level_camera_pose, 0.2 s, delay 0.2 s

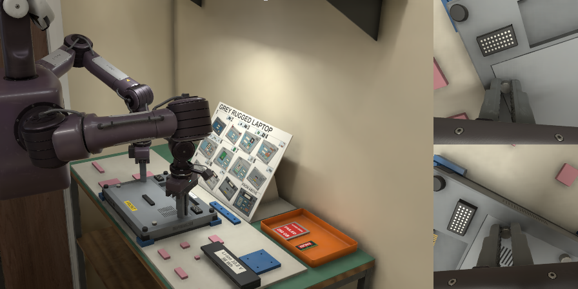R -91 721 1308, 0 100 0, -43 0 -90, 12. L -240 721 1549, 0 100 0, 13 0 -99, 11. Base. Camera 1564, 1 36 93, 100 -1 0
R477680577500600500457500410012 L440680637500600500513500401011 B500500500

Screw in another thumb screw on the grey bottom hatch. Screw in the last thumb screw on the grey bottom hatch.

R477680577500600500403500474007 L440680637500600500433500426007
